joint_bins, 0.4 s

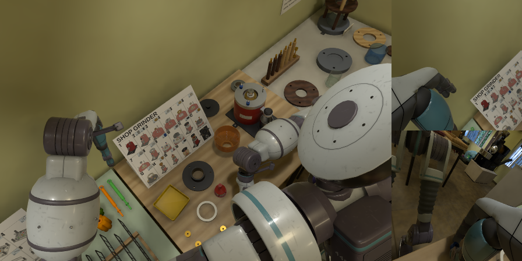R joints 75 26 -90 128 77 -72 -48, 249 99 23, -2 0 -100, -82 58 1, 0, tips 20 43 153, 24 73 156, 9 54 88. L joints 33 83 33 124 86 -95 30, 517 480 509, 0 0 -100, -100 0 0, 119, tips 21 14 152, 30 -130 154, 6 -130 154. Torso joints 448. Base. Camera -4 361 1208, 51 -18 -85, -45 -89 -9

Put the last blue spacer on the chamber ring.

136 151 146 144 134 136 153 0 128 128 128 128 128 128 128 128 125 128 128 128 128 128 128 128 255 128 128 128 128 128 128 128 128 128 128 128 128 128
